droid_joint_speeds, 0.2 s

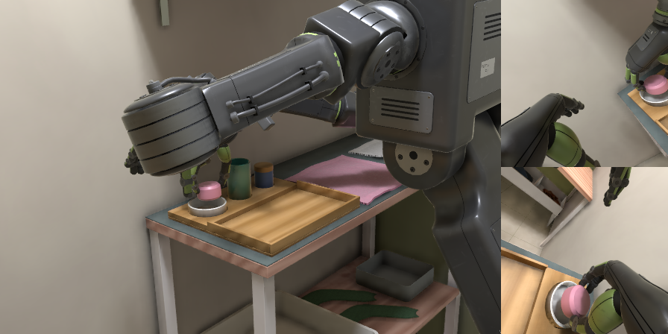R joints 45 4 -56 84 38 -67 -15, 494 105 78, 18 -6 -98, 35 94 1, 45, tips 15 15 124, 24 77 126, 5 74 125, -10 43 56, -22 42 51. L joints 26 80 -44 138 26 -61 69, 409 287 163, 20 -1 -98, -98 1 -20, 96, tips 15 12 123, 21 -106 124, 4 -106 125, -13 -107 122, -28 -104 102. Torso joints 464. Base. Camera -428 955 544, 65 -69 -33, -74 -67 -4

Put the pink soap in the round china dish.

[0.00, 0.00, 0.00, 0.00, 0.00, 0.00, 0.00, 0.68, 0.000, 0.000, 0.000, 0.000, 0.000, 0.000, 0.000, 0.000, 0.000, 0.000, 0.000, 0.000, 0.000, 0.000, 0.000, 0.00, 0.00, 0.00, 0.00, 0.00, 0.00, 0.00, 0.00, 0.000, 0.000, 0.000, 0.000, 0.000, 0.000, 0.000, 0.000, 0.000, 0.000, 0.000, 0.000, 0.000, 0.000, 0.000, 0.000, 0.000, 0.000, 0.00]
